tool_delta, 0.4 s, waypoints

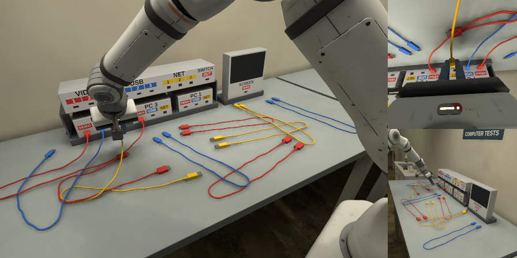R -245 337 548, -22 84 49, -91 0 -42, 13. Camera 412, -2 53 85, 100 5 0

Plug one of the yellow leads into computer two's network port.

R471503543498499498487
